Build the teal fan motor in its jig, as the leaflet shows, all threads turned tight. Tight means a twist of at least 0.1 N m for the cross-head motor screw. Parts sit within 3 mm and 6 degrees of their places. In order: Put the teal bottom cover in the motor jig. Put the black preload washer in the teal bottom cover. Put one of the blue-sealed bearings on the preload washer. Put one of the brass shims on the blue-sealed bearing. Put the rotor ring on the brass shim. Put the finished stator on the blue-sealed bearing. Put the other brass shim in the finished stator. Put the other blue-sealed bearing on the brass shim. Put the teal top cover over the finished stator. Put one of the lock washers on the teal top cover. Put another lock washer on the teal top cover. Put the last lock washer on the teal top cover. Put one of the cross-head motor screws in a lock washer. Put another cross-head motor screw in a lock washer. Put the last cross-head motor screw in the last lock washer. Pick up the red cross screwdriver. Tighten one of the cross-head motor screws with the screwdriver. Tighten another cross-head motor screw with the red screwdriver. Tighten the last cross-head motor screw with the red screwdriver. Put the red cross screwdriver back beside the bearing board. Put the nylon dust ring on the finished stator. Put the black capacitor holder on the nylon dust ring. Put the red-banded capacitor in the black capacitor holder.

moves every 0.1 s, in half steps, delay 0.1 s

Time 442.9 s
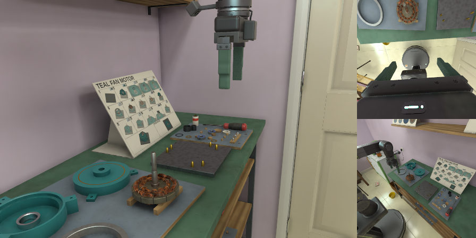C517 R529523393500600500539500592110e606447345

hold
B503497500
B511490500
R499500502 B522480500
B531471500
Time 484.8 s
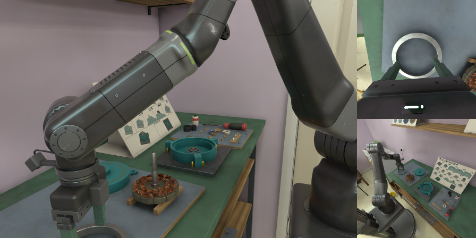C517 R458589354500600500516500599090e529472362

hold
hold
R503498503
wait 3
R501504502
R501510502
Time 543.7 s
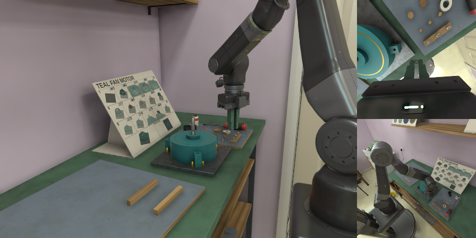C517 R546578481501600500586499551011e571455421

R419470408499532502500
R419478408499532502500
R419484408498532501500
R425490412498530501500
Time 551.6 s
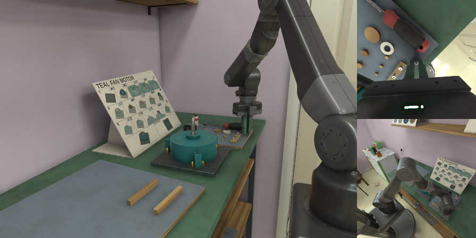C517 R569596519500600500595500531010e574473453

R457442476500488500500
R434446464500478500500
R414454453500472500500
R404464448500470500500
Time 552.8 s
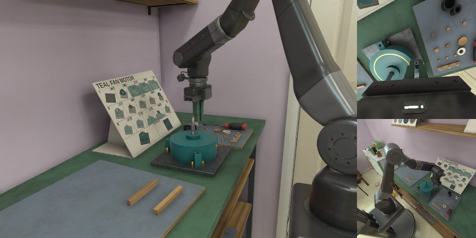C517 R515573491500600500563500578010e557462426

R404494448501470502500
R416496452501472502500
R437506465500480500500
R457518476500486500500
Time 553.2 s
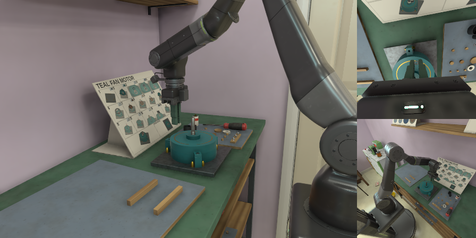C517 R495572480501600501545499589010e548464421

R475528487
R489530493
R497524497
R499514498
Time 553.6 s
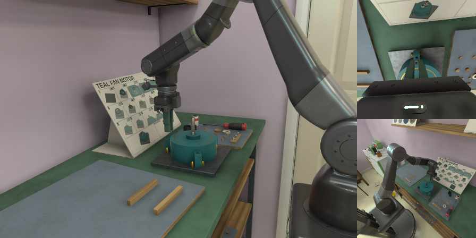C517 R490578478501600500541499591010e543467422

R501506498
hold
hold
hold
R502510499
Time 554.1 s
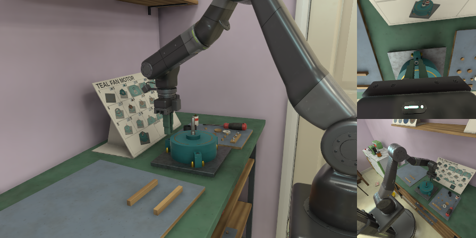C517 R490580477501600500541499591010e542468422

R502522501
R501524502
R502520501499500502500
R502514499
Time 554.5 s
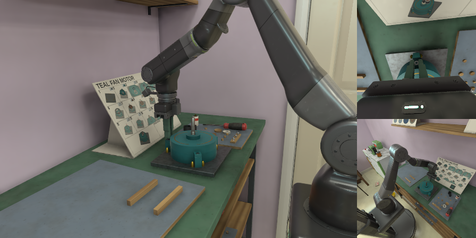C517 R490584478500600500541500591010e540469423

R502508499
R501504498
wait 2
R501502498500500500510
R501502498500500500505
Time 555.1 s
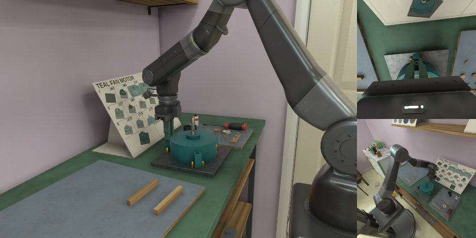C517 R490586478500600500541500591010e540470424

hold
hold
hold
hold
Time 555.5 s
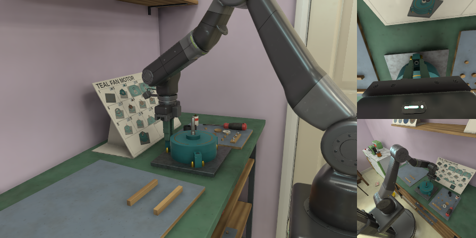C517 R490586478500600500541500591016e540470424

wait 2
R501496498
R502486499
R505466503
R509450510500498500505
R522450531500490500500
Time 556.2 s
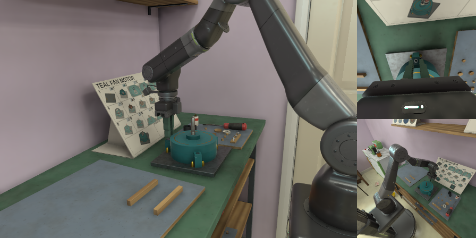C517 R491581479500600500541500591015e541469423

R535460554500482500500
R548480575500476500500
R554498588500472500500
R558512595500472500500
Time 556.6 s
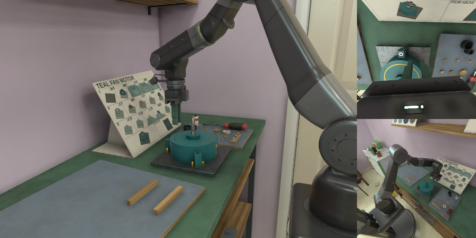C517 R499575492500600500528500596020e546467427

R560516594502472499500
R560520593502472499500
R557522591502472499500
R557524591502474499500
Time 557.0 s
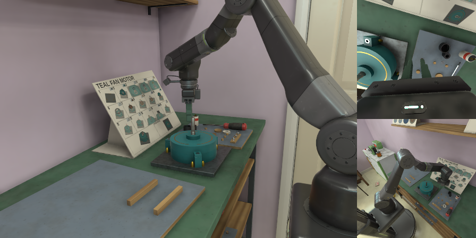C517 R510578510500600500509500600020e549473440

R557524589502474499500
R551530578500476500500
R540538563500480500500
R527542540502488499500
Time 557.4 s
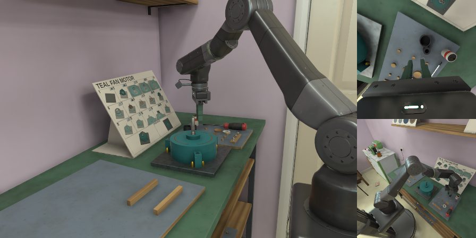C517 R522585531500600499488501599020e551482453

R514538519
R506526505
R502514499
hold
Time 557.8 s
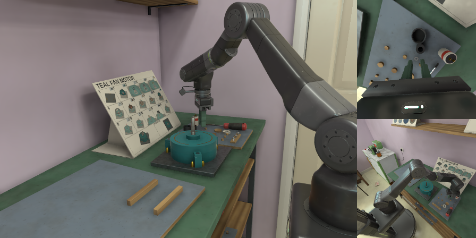C517 R525593536500600500484500599020e551488459

hold
R499498498
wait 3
R499510496
R497520497
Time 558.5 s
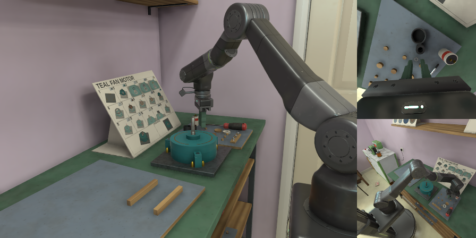C517 R525593536500600500485500599020e551488459

R497522497
R499514498
R501508498
hold
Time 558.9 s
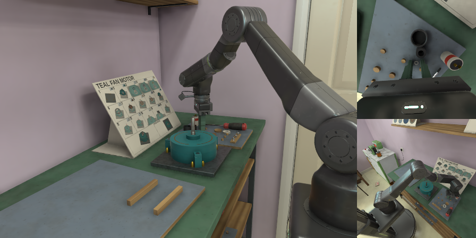C517 R524598535500600500485500599020e550490460

R501500498501500502480
hold
R501500498500500500500
hold
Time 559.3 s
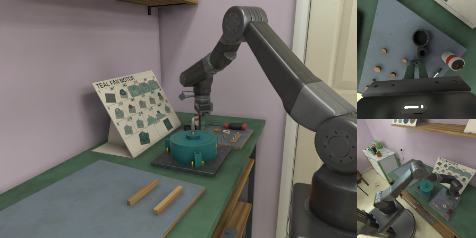C517 R524598535499600500485500599011e550490460

R501500498500500500510
hold
hold
hold
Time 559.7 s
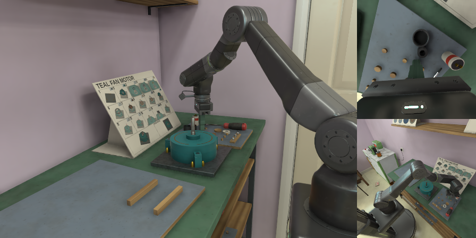C517 R524597535499600500485500599000e550490460

hold
hold
R501494498500500500490
R499488498500500500510
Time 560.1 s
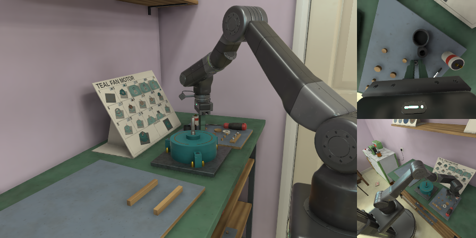C517 R524597535499600500485500599010e551490460

R499478498
R499474498
R501480498
hold
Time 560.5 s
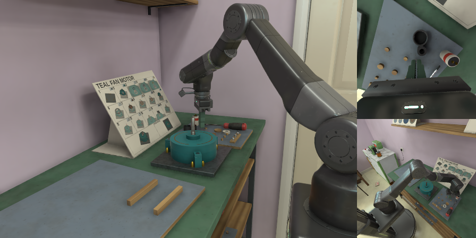C517 R524593535499600500485500599015e551489459

hold
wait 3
R499496498502494499500
R500494500502488499500
R501496498500490500500
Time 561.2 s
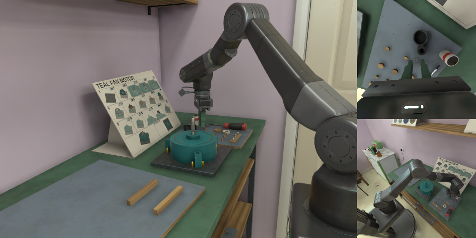C517 R524593535499600500484500599020e551488459

R501500498500494500500
R501502498
hold
hold
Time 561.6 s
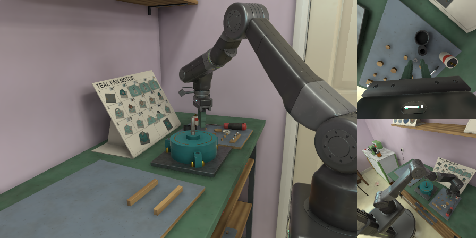C517 R524593535500600500478500597020e551488459

hold
R503510495
R505520494
R505522494
R503516495
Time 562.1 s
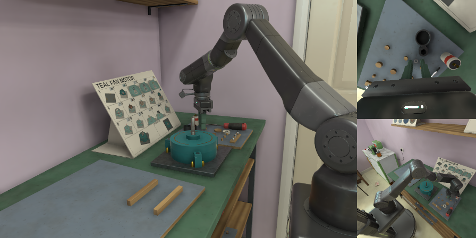C517 R524596535500600500478500597020e551489460

R501508498
hold
R501500498500500500480
hold
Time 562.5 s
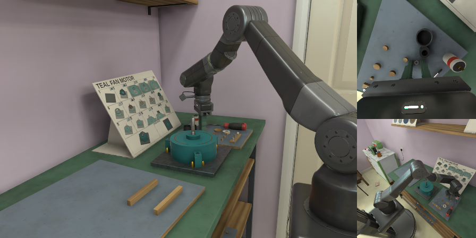C517 R525598535500600500478500598020e551490460

hold
hold
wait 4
R501494498
R501484498
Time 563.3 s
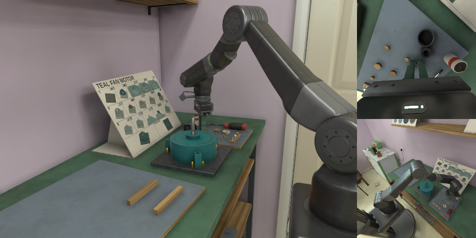C517 R525598535500600500478500598010e551490460

R500462494
R501442483500498500500
R505436456500490500500
R509440433500484500500
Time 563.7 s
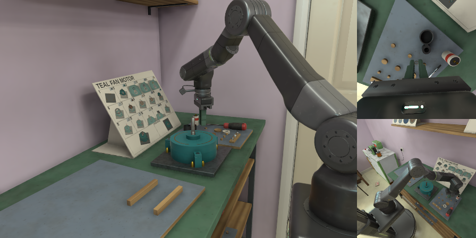C517 R525591533500600500477500597010e552486457

R511452407500480500500
R513464391499476498500
R513470385499474498500
R513470385500474500500
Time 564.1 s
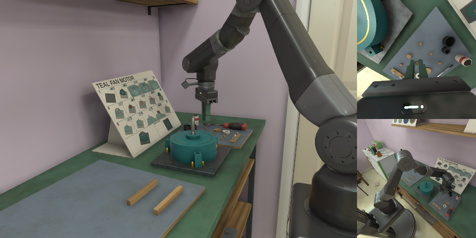C517 R527580512500600501461499592010e556471443

R514472389498476501500
R512476396498478501500
R510488415498482501500
R507500435499484498500
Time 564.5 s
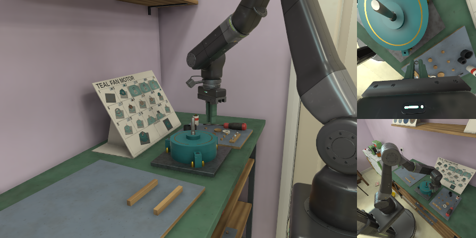C517 R530575490500600501445499584010e562460426

R504516459
R503524476
R501522491
R501514498
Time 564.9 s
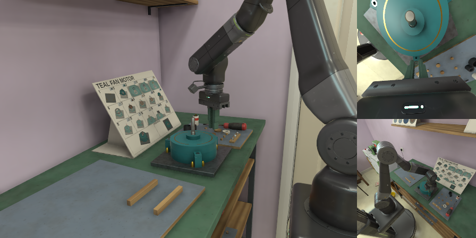C517 R531578482500600500441500581010e563457421

hold
R501502498
hold
hold
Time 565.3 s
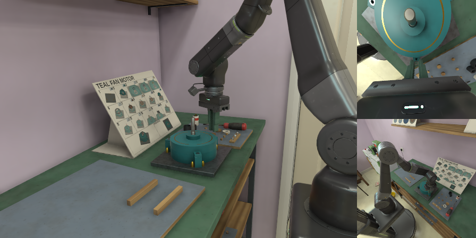C517 R531580482500600500441500581010e562458422

hold
R502510499
R502522499501500502500
R501524498
R501518498
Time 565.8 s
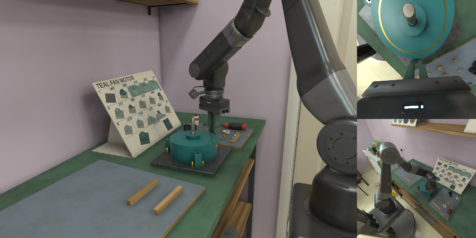C517 R531583482500600500441500581010e561459423

R501512498
R499510498
hold
R501502498
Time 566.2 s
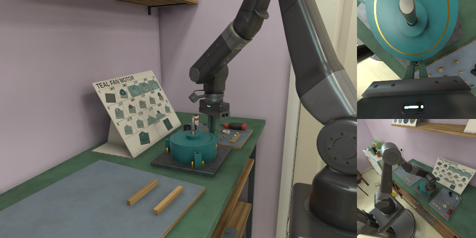C517 R531586482500600501441499581010e560460425

hold
hold
R501502498500500500510
R501502498500500500505
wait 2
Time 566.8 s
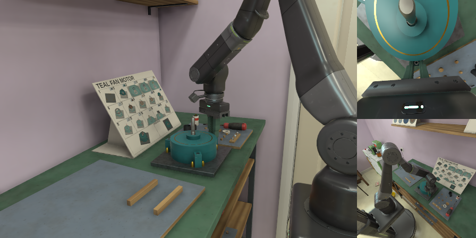C517 R531586482500600501441499581019e560460425

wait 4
R502496499
R502486499
R504466501
R510452505500498500504
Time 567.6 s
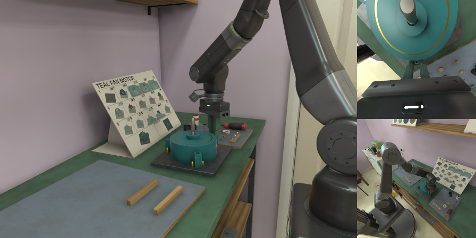C517 R531585482500600500441500581015e561460424

R529456520500494500500
R548470535500488500500
R565494549500484500500
R571514554500482500500
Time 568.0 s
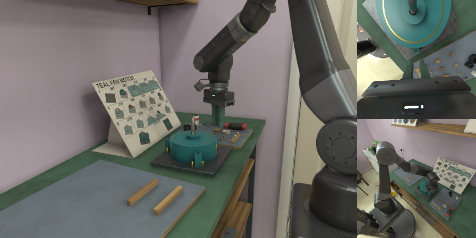C517 R537576487500600500437500578019e566457423

R562524546500482500500
R548524533502486499500
R531526520502492499500
R518530511
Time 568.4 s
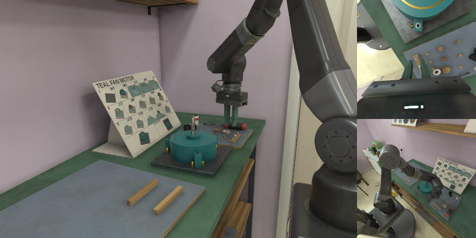C517 R549580496499600500429500570019e569460431

R509530503
R504528501
R501520498
R499512498
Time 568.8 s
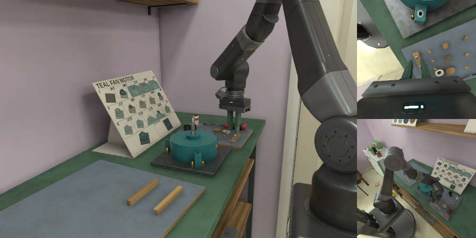C517 R552587499499600500427500569019e568462435

hold
R501500498
hold
hold
hold
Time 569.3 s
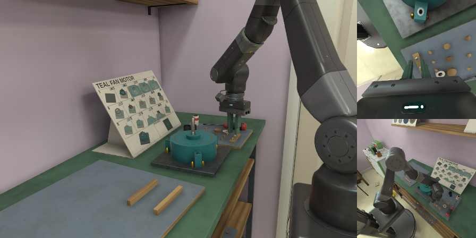C517 R552589499499600500427499569019e568463436

R497512497
R497526497
R497528497
R499518498
R499510498
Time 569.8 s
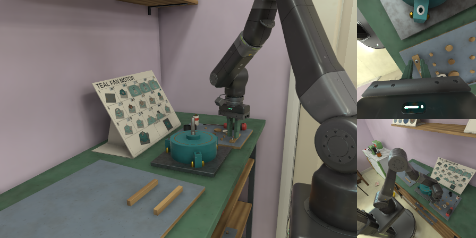C517 R552593499500600500427500569019e566465439

hold
hold
R501498498500500500481
R501498498
hold
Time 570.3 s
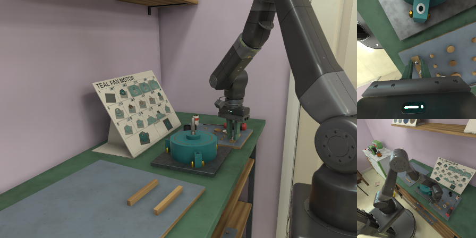C517 R552595499500600500427500569019e565466440

hold
hold
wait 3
R501490498
R499478496
